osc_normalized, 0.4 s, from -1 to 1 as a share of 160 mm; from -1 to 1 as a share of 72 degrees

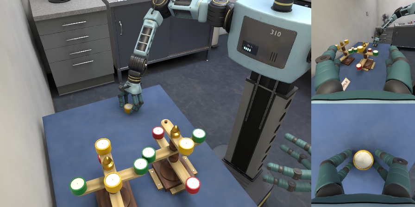R 449 -406 23, 34 5 -94, 15 -99 0, 50, tips 18 -33 131, 19 33 131, -19 33 131, -19 -33 131. L 497 277 331, 16 -99 -7, -98 -15 -13, 112, tips 19 66 131, 19 -66 131, -19 -66 131, -19 66 131. Base. Camera 955 352 808, -51 -57 -65, -74 67 -1

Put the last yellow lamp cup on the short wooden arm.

[0.000, 0.000, 0.000, 0.000, 0.000, 0.000, 0.58, 0.000, 0.077, -0.005, 0.000, -0.092, -0.011, 0.000, -0.088, -0.011, 0.000, 0.088, -0.011, 0.000, 0.000, 0.000, 0.000, 0.000, 0.000, -1.00, 0.000, 0.000, 0.000, 0.000, 0.000, 0.000, 0.000, 0.000, 0.000, 0.000, 0.000, 0.000, 0.000, 0.000, 0.000]
